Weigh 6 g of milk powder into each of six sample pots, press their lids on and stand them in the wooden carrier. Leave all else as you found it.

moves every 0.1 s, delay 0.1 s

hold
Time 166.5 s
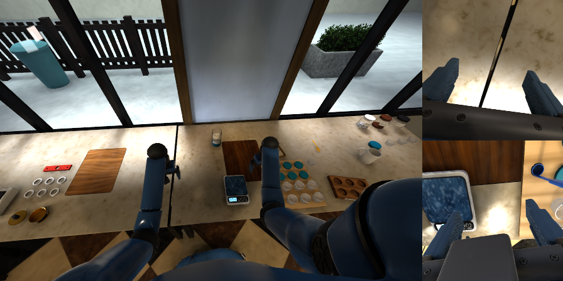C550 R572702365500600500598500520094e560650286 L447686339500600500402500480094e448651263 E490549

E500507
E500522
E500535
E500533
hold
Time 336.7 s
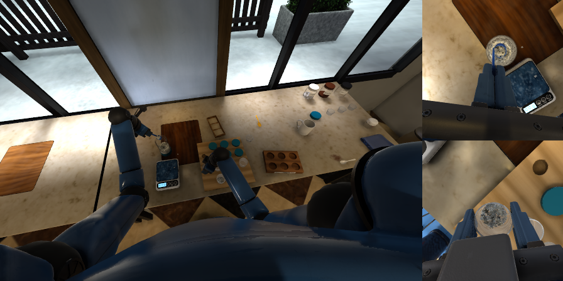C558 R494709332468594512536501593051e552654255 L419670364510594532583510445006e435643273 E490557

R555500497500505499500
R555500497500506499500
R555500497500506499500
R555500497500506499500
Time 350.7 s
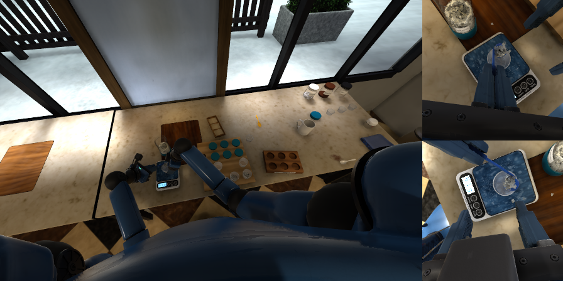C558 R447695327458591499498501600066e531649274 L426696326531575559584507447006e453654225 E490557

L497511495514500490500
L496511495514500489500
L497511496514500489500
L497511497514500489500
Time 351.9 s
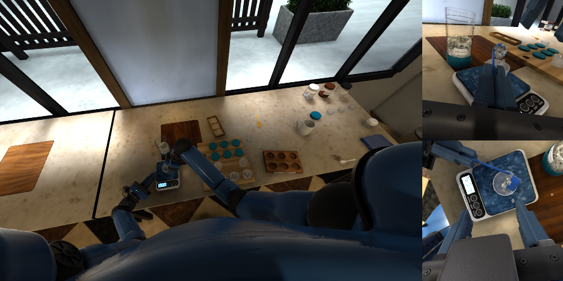C558 R447695327458591499498500600066e531649274 L423709321550503586586499450006e441654236 E490557

L504503504505500496500
L505501506
L500500498
L494500490
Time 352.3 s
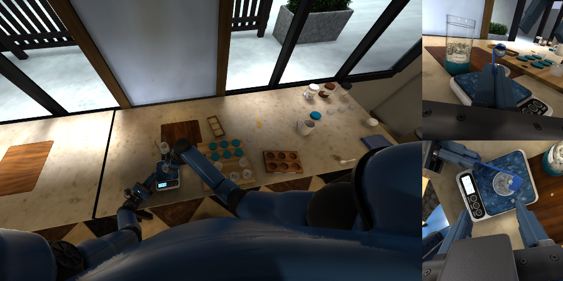C558 R447695327458591499498501600066e531649274 L424710323550492586586498450006e434653242 E490557

L498500496
L505500505
L503500504
L498500498
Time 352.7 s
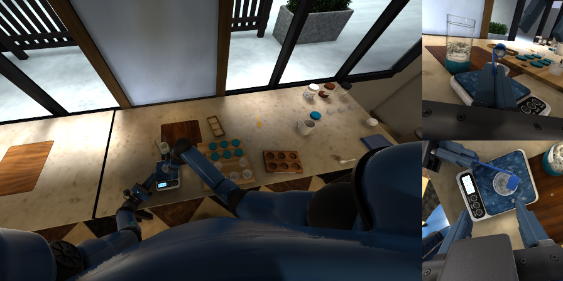C558 R447695327458591499498500600066e531649274 L423710321550492586586498450006e434653242 E490557

hold
hold
hold
hold
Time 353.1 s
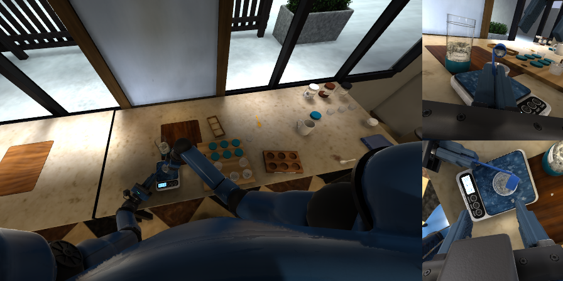C558 R447695327458591499498500600066e531649274 L423711321550492586586498450006e434653241 E490557

L500497500496500503500
L500493500492500506500
L501490499489500509500
L501488499487500510500
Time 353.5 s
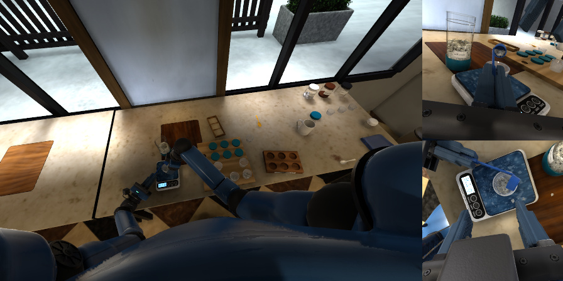C558 R447695327458591499498501600066e531648274 L423709321551500586586499449006e440654237 E490557

L501487500486500511500
L500487502486500511500
L501488503487500511500
L501486504487500511500
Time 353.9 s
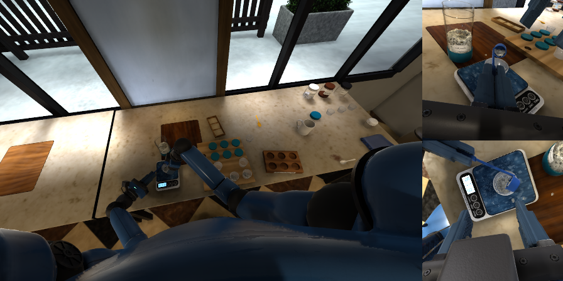C558 R447695327458591499498500600066e531649274 L423704322549526583586501449006e452654228 E490557

L499478510487500511500
L498469517487500510500
L497465521486500510500
L496464523486500511500
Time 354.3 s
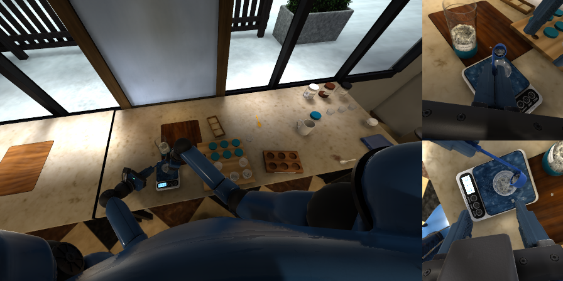C558 R447695327458591499498500600066e531648274 L423695326542551575586505449006e454654225 E490557

L497463524486500511500
L497464524486500511500
L497468526486500510500
L497474530486500510500
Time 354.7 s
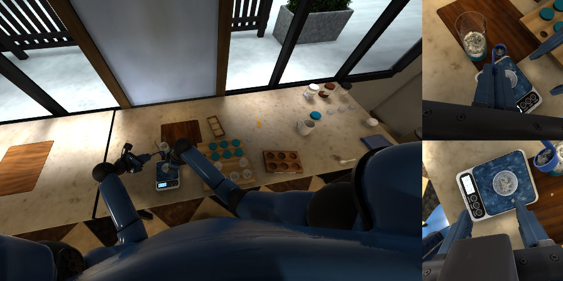C558 R447695327458591499498500600066e531649274 L422679336532572562585508447006e446654235 E490557

L497482538485500511500
L496489544485500511500
L496495545487500510500
L497500540488500510500
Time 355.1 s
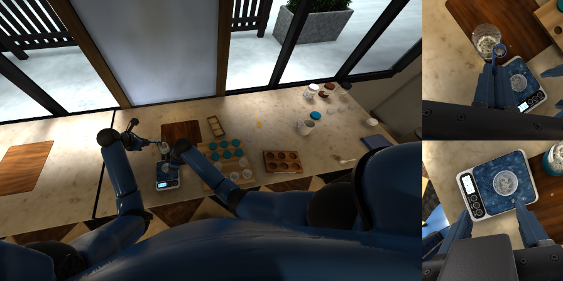C558 R447695327458591499498500600066e531649274 L420670352519588543583509445006e437649259 E490557

L501508527487500511500
L505515515486500511500
L507519510486500511500
L507521509487500511500
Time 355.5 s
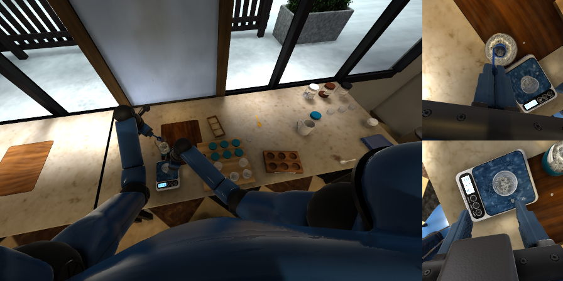C558 R447695327458591499498500600066e531648274 L420674365505597523582510443006e436640277 E490557

L507524508488500511500
L506527507490500511500
L505532506494500510500
L504535504499500509500
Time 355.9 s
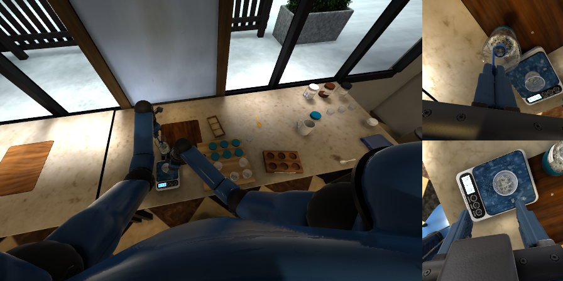C558 R447695327458591499498500600066e531649274 L422685369488599504580512441006e441634288 E490557

L502529501
L500521499500500500500
L499515498498500496500
L501511498497500495500
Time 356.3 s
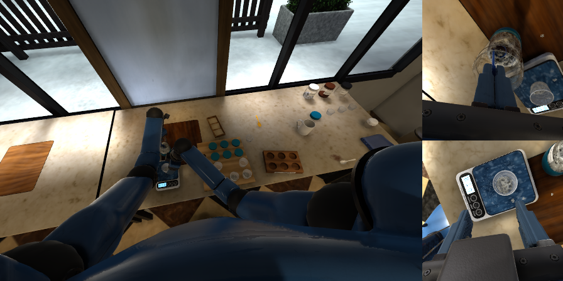C558 R447695327458591499498500600066e531648274 L423697370481598502579517441006e443632290 E490557

L504501497496500495500
L506491495495500495500
L503482497495500495500
L499477499497500494500
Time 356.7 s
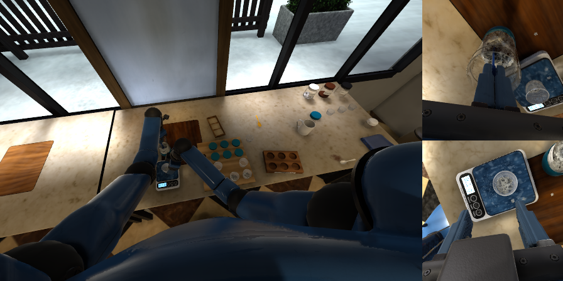C558 R447695327458591499498501600066e531648274 L425698369488599497580508440006e442630292 E490557

L495476500504500496500
L493479499509500499500
L495487498507499501500
L498495499
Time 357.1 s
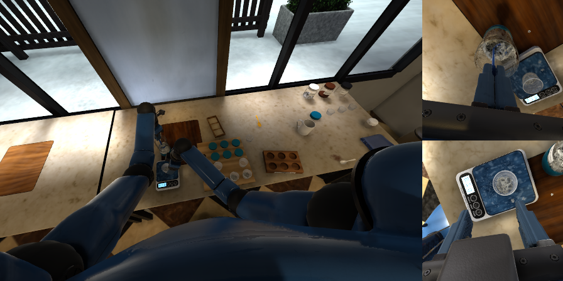C558 R447695327458591499498501600066e531648274 L423690369493600499580505440006e439633289 E490557

L500499500500500500500
hold
hold
hold
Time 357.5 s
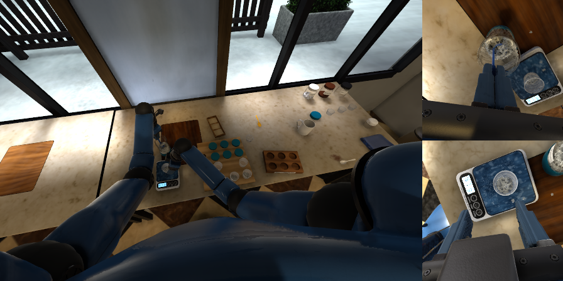C558 R447695327458591499498501600066e531648274 L423687369493600503580508441006e439634288 E490557

hold
hold
L496496497507500497500
L493492493513500493500
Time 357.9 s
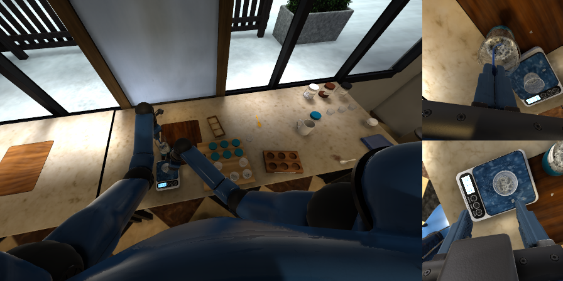C558 R447695327458591499498500600066e531649274 L423687369493600503580508441006e440634288 E490557

L492492490515500491500
L492493490515500490500
L493495490514500489500
L494495491514500489500
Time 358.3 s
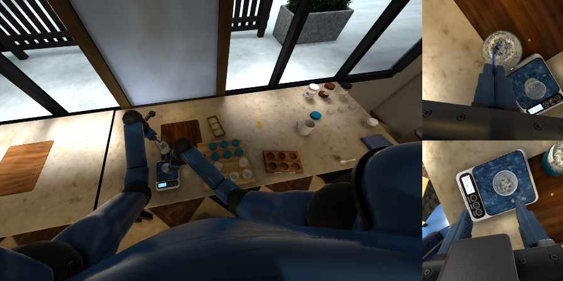C558 R447695327458591499498501600066e531649274 L419684365505597525582511443006e437642275 E490557

L494495493513500489500
L495493494511500491500
L499481499503500498500
L504470502494500505500
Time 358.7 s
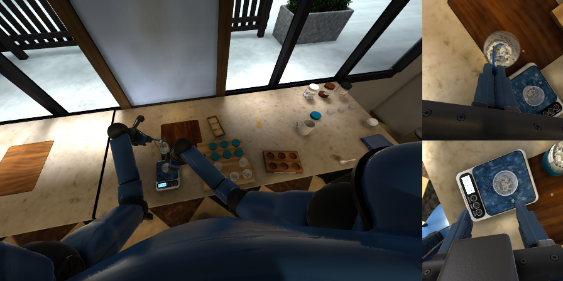C558 R447695327458591499498501600066e531649274 L417681362519588543583509445006e435647264 E490557

L508469498490500508500
L510477488491500507500
L511489475493500505500
L512499466495500503500
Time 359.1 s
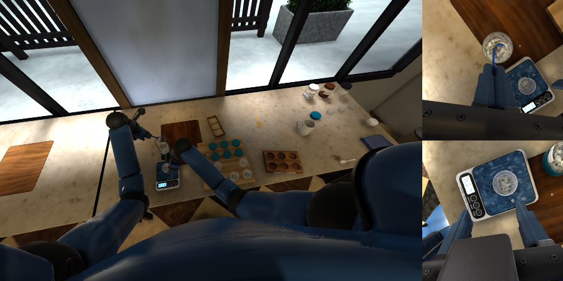C558 R447695327458591499498501600066e531648274 L419670359511594534582510444006e436645269 E490557

L512509463
L510517464
L509525468
L509530471502500499500
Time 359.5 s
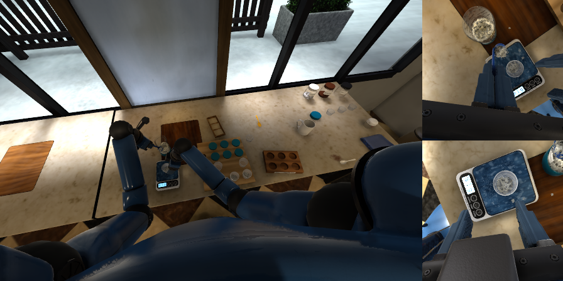C558 R447695327458591499498501600066e531649274 L424672346508595530582510444006e441650258 E490557

L508532473503500498500
L507530473503500497500
L504523479506500495500
L499516485509500493500
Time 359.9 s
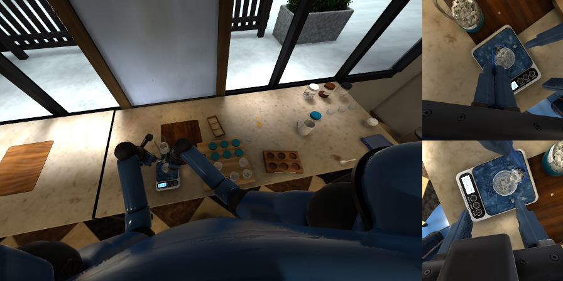C558 R447695327458591499498501600066e531648274 L429686332511594533582510444006e446654240 E490557

L496511490512500491500
L496510492514500489500
L495510493514500489500
L495510493514500489500
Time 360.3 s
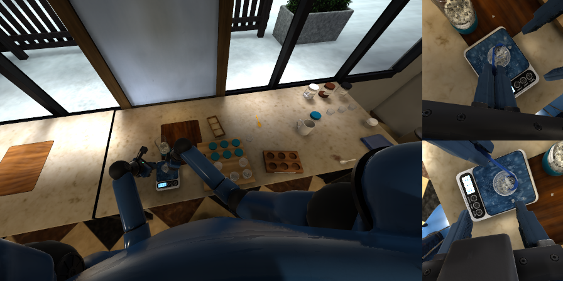C558 R447695327458591499498500600066e531648274 L428692327523584549584508446006e450654228 E490557

L496509494515500489500
L496510494515500489500
L496511494514500489500
L496512495514499489500
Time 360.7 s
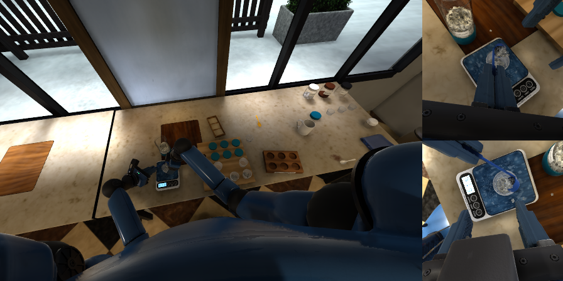C558 R447695327458591499498500600066e531649274 L426697324536566566585506447006e455654223 E490557

L496512496514500489500
L497512496514500489500
L497512497514500489500
L498512497514500489500
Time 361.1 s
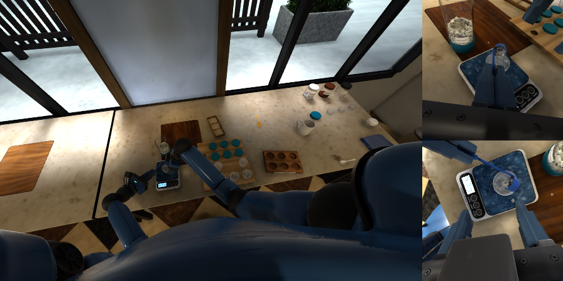C558 R447695327458591499498500600066e531649274 L424702322545543578586504449006e455654225 E490557

L498511497514500489500
L499510497514500490500
L499509498512500491500
L499507499509500493500
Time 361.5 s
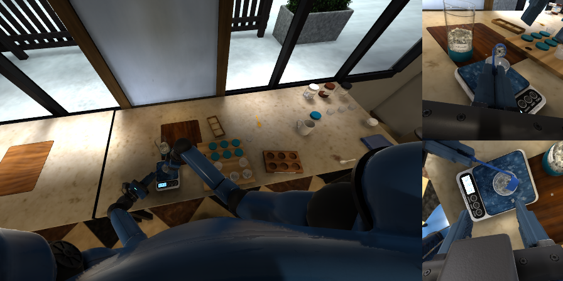C558 R447695327458591499498500600066e531649274 L423707321550517585586501450006e449654231 E490557

L500504500505500496500
hold
hold
hold
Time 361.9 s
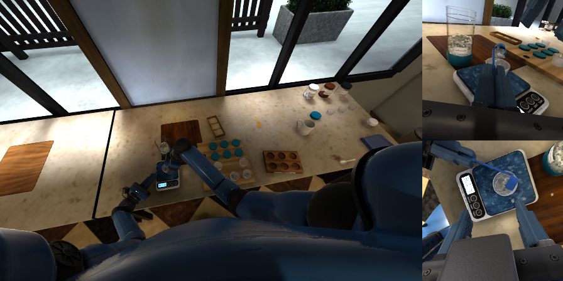C558 R447695327458591499498501600066e531649274 L423709321550506586586499450006e443654234 E490557

hold
hold
hold
hold
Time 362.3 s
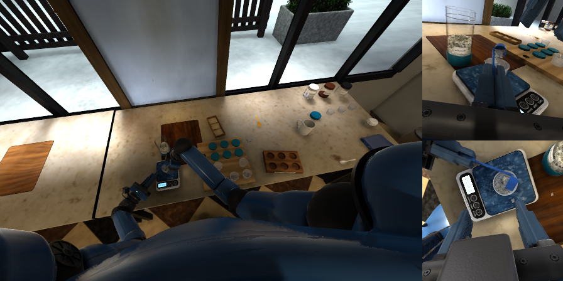C558 R447695327458591499498500600066e531649274 L423709321550506586586500450006e443654234 E490557

hold
hold
hold
hold
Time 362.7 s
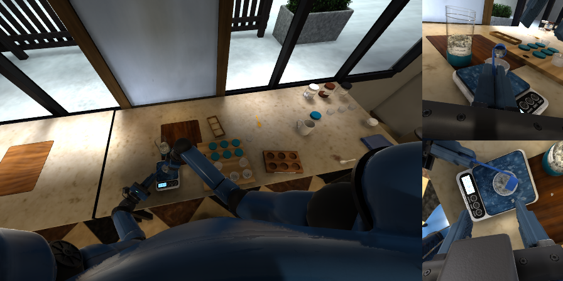C558 R447695327458591499498500600066e531649274 L423709321550506586586499450006e443654234 E490557

hold
L500496500496500503500
L500492501492500506500
L501489501489500509500
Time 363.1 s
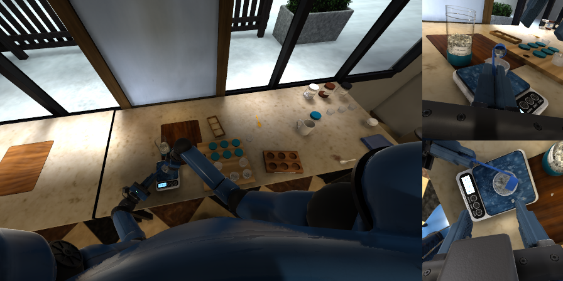C558 R447695327458591499498500600066e531648274 L423709321550507586586499450006e445654233 E490557

L502487502487500511500
L503486503486500511500
L503486503486500511500
L502486504486500511500
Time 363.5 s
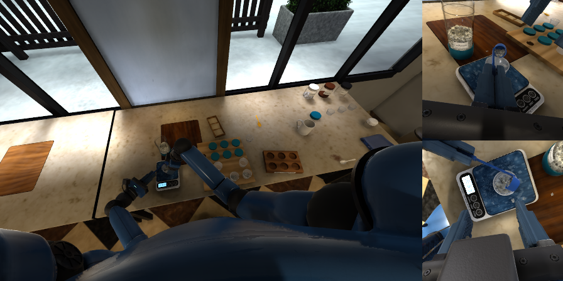C558 R447695327458591499498500600066e531648274 L423703322547533582586503449006e453654227 E490557

L502485506486500511500
L500477513487500510500
L498468520489500509500
L496462524489500508500
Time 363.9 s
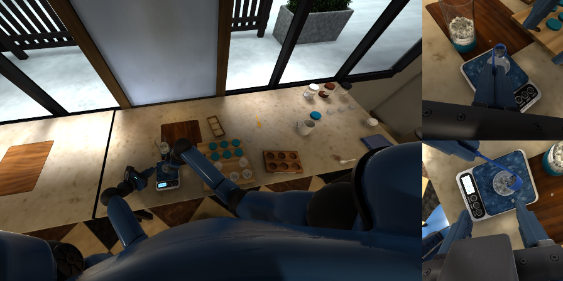C558 R447695327458591499498500600066e531649274 L424696325539557572586506449006e455654224 E490557

L495460527487500509500
L494460530487501510500
L495463533487501510500
L495473538486500510500
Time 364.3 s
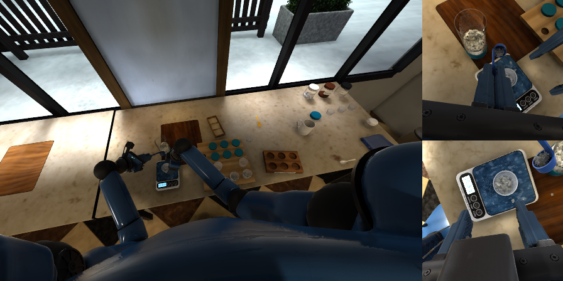C558 R447695327458591499498500600066e531649274 L422681335532573561585508447006e445654236 E490557

L495483544486500511500
L495491546486500511500
L496497544486500510500
L499505533487499510500
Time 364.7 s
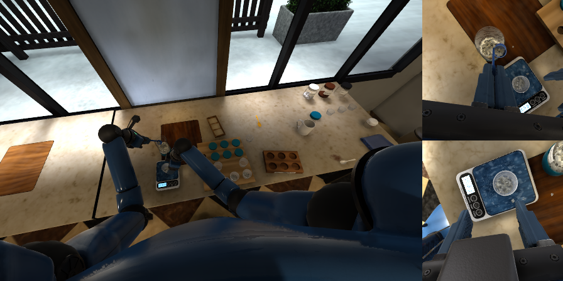C558 R447695327458591499498500600066e531649274 L419670355517589541583509445006e436648262 E490557

L503512520487500511500
L506518511486500512500
L507521509486500512500
L508523508487500511500
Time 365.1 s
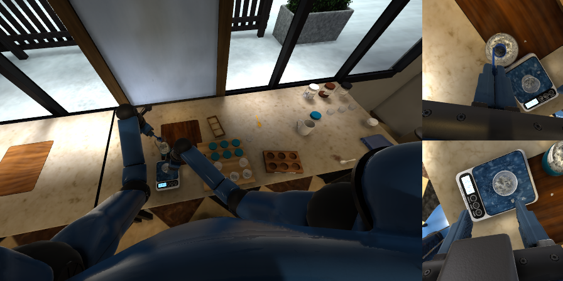C558 R447695327458591499498500600066e531648274 L420675366502598520582510443006e437639279 E490557

L507525508488500510500
L507532504490500509500
L506537500493500507500
L504532498496500504500
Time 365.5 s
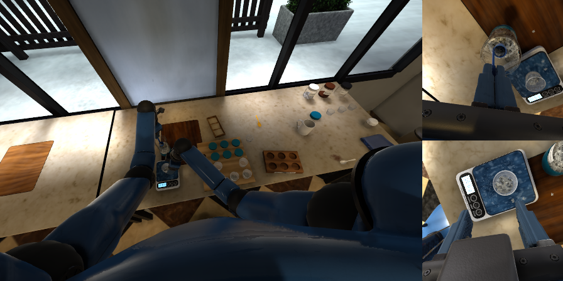C558 R447695327458591499498500600066e531648274 L423687369487599501580511441006e441632289 E490557

L501523499
L499517500501500499500
L498513502503500498500
L499504505506500500500
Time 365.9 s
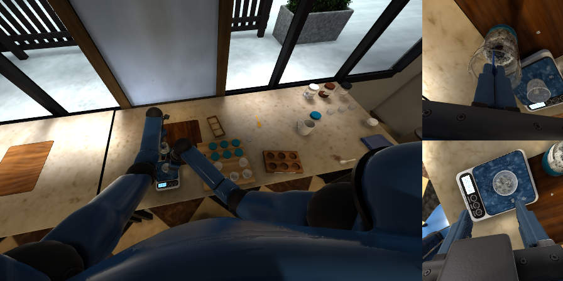C558 R447695327458591499498500600066e531649274 L424699369484599498580512441006e442631292 E490557

L500493506509500501500
L500483504508500500500
L499477501505500498500
L497474496501501495500
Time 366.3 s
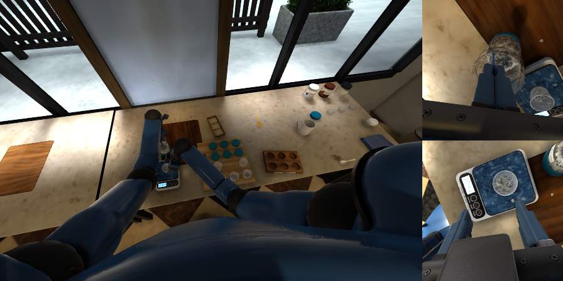C558 R447695327458591499498501600066e531648274 L423697371484598508580518442006e442635287 E490557

L494474491499501492500
L493480489503500490500
L493488489510500489500
L492493489513500489500
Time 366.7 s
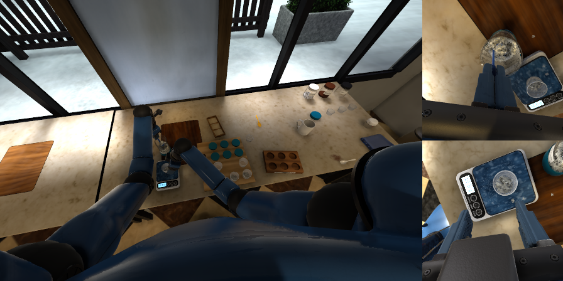C558 R447695327458591499498501600066e531648274 L421686368495599512581511442006e439637283 E490557

L492494489514500489500
L493495490515500489500
L494496492514500489500
L496492494511500491500
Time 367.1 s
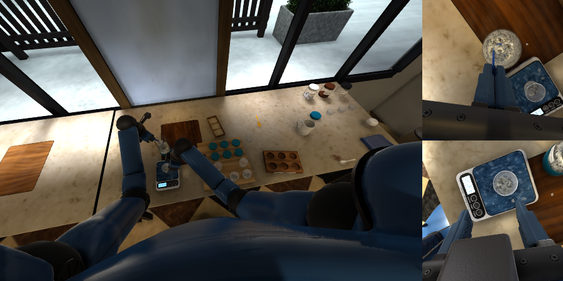C558 R447695327458591499498501600066e531649274 L418683364511594533582510444006e436645270 E490557

L498486497506500495500
L501476501498500501500
L504469502492500506500
L509474492491500507500
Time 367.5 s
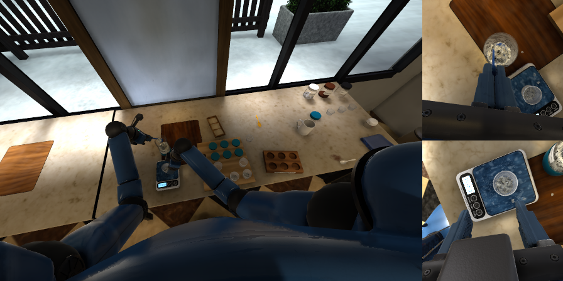C558 R447695327458591499498500600066e531649274 L417679362518589542583509445006e435646266 E490557

L512485478493500506500
L512496468494500504500
L512504463496500503500
L511514464
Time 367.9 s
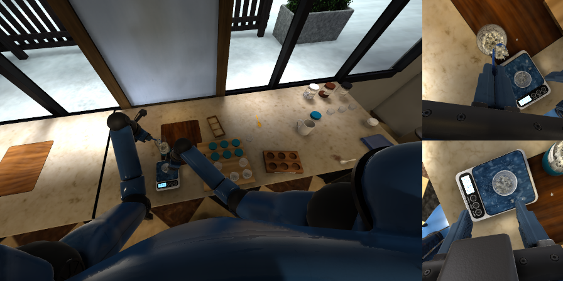C558 R447695327458591499498501600066e531648273 L421669354509595531582510444006e438646266 E490557

L510523466500500499500
L509529469502500498500
L508532472503500498500
L508531474503500498500
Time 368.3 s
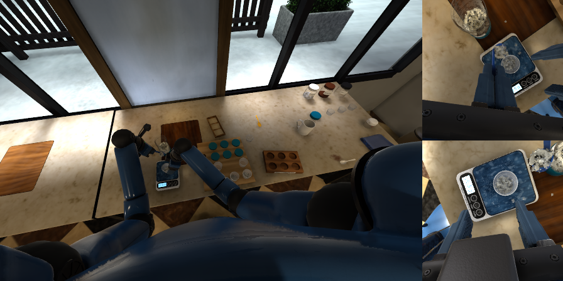C558 R447695327458591499498500600066e531648274 L426677341509595530582510444006e443652250 E490557

L507527476504500497500
L501519482508500493500
L496512488512500490500
L495508493512500491500
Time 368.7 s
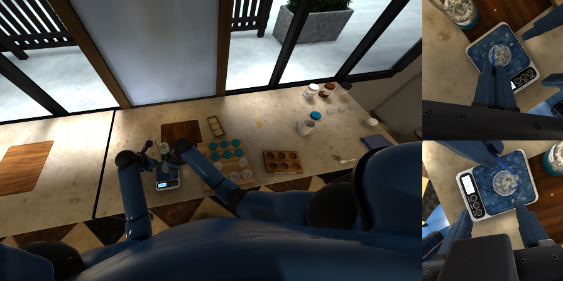C558 R447695327458591499498501600066e531648274 L429690329515591538583509445006e447654234 E490557

L496506495510500493500
L498503498506500496500
L500501499
hold
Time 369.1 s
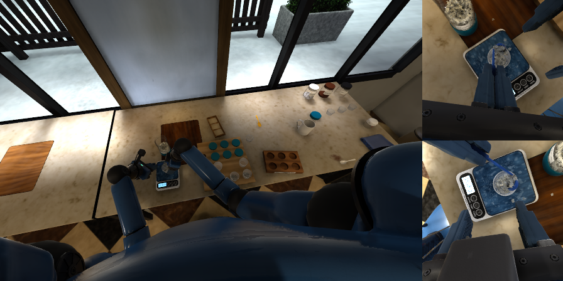C558 R447695327458591499498500600066e531649274 L427693327524582551584509446006e451654227 E490557

hold
hold
hold
hold
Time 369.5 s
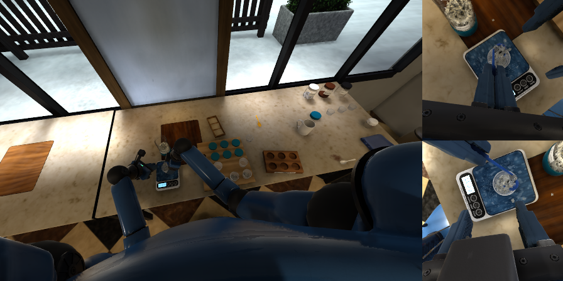C558 R447695327458591499498501600066e531649274 L427693327524582551584509446006e451654227 E490557

hold
hold
hold
L502498502496500503500
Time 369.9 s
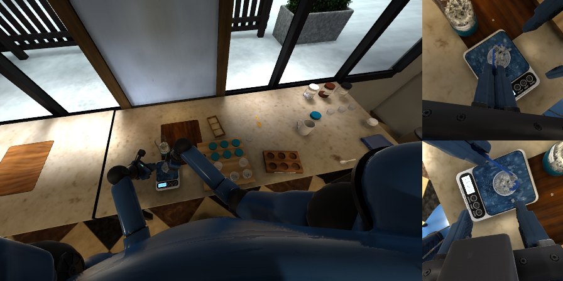C558 R447695327458591499498500600066e531649274 L427693327524582551584509446006e451654227 E490557

L503495504491500506500
L504493507488500509500
L505492509487500510500
L502486512489500508500
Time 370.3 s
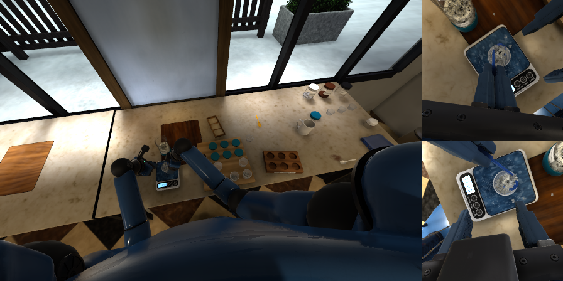C558 R447695327458591499498500600066e531649274 L429691329517589541583509445006e448654232 E490557

L498479516493500505500
L493470522
L490462528501500499500
L488463534
